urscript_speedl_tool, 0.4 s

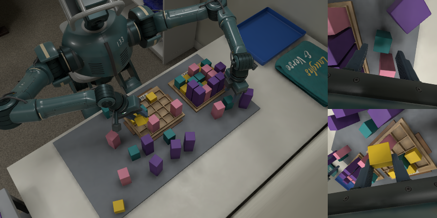R -86 898 527, 47 87 15, -87 48 -9, 37. L 300 968 681, 0 100 -1, 34 -1 -94, 57. Base. Camera 1075, 1 85 53, 100 -1 0

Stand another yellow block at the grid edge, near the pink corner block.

speedl(in_tool([-0.095, -0.058, 0.044, 0.01, -0.22, 0.68]), a=5) # right
rq_move(192) # right
speedl(in_tool([0.002, 0.000, 0.025, 0.01, -0.02, -0.05]), a=5) # left
rq_move(123) # left
set_base([0.000, 0.000, 0.000])
